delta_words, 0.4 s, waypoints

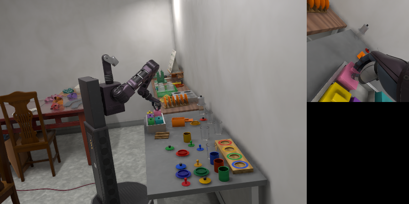R -41 631 2153, 4 100 0, 99 -4 9, 7, tips 13 28 104, 20 49 105, 5 48 105, -9 36 47, -18 35 43. Base. Camera 752, -3 25 97, 99 11 0

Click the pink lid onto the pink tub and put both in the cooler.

R down 11 tipaway 0 close 7t501514495i499494498m499492496r500500500l500500500
